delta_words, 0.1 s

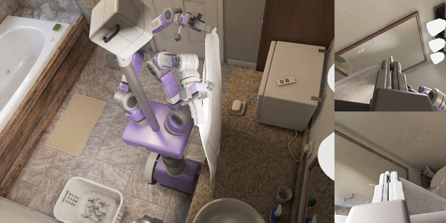R -43 844 455, 13 27 -95, -74 67 9, 4. L 27 849 886, 71 -11 -69, -48 -80 -37, 5. Camera 2567, -16 85 51, 98 18 0

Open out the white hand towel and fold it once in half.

R near 1 tipaway 0 close 4 L away 1 tipaway 0 close 5
